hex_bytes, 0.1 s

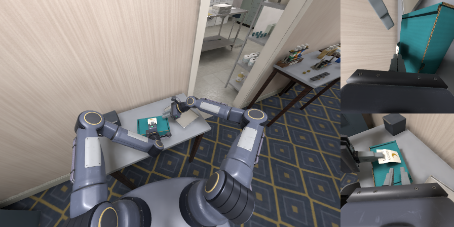R -41 658 529, -79 61 5, 5 -3 100, 18. L -118 678 472, -18 34 92, 6 94 -33, 0. Base. Head -12 50. Camera 787, 0 77 64, 100 0 0

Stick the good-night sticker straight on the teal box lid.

8397ED899800800800D648048557E4800800800FF7800800800800800
